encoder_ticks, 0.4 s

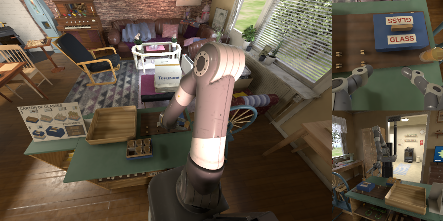R joints 27 29 29 140 65 -29 50, 525 -41 144, 43 -16 -89, -31 -95 2, 61, tips 0 -44 176, 30 124 157, 0 41 178, -30 124 158. Torso joints 866. Base. Camera 31 134 914, 63 -20 -75, -29 -96 0
2359,2376,2381,3646,2786,1720,2620,61,0,-44,176,30,124,157,0,41,178,-30,124,158,866,0,0,2048

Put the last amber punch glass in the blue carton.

2613,2436,2449,3653,2411,1698,2682,62,0,-44,176,30,124,157,0,41,178,-30,125,157,865,0,0,2048
